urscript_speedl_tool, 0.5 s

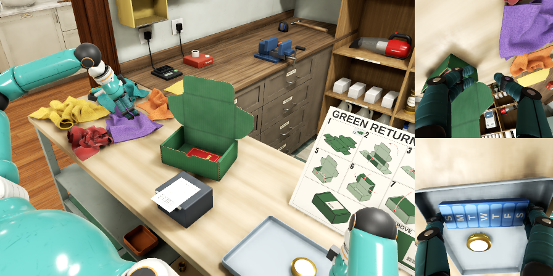R 256 678 404, -7 99 8, -73 0 -68, 126, tips 0 -77 144, 12 77 145, -12 76 145. L -260 522 972, 35 89 30, -32 -18 93, 35, tips 0 27 145, 12 -25 146, -12 -25 146. Base. Camera 1555, -1 55 83, 100 2 0

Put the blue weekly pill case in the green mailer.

speedl(in_tool([-0.025, -0.004, -0.102, 0.00, 0.00, 0.00]), a=5) # right
rq_move(10) # right
set_thumb([0.000, 0.000, 0.000]) # right
set_index([0.000, 0.002, 0.000]) # right
set_middle([0.000, -0.003, 0.000]) # right
speedl(in_tool([0.000, 0.000, 0.000, 0.00, 0.00, 0.00]), a=5) # left
rq_move(184) # left
set_thumb([0.000, 0.000, 0.000]) # left
set_index([0.000, 0.000, 0.000]) # left
set_middle([0.000, 0.000, 0.000]) # left
set_base([0.000, 0.000, 0.000])
